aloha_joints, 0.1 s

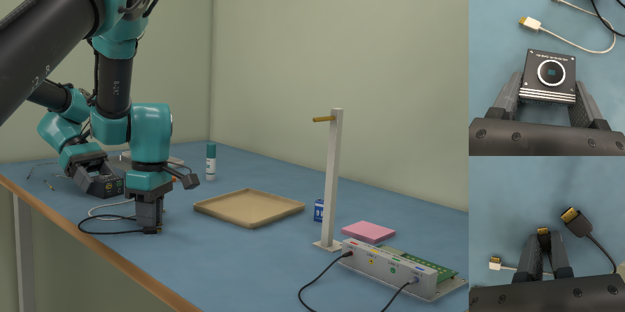R joints -22 60 89 -28 43 128, 674 -2 812, -1 0 -100, -99 -11 1, 15. L joints 9 72 37 33 87 66, 784 224 827, -14 -81 -57, -98 17 -1, 60. Camera -148 -612 1173, 87 45 -22, 47 -88 4
[0.153, 1.259, 0.641, 0.568, 1.519, 1.156, 0.64, -0.378, 1.045, 1.555, -0.490, 0.745, 2.237, 0.15]

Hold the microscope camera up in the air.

[0.153, 1.259, 0.641, 0.568, 1.519, 1.157, 0.53, -0.378, 1.045, 1.555, -0.490, 0.746, 2.237, 0.00]
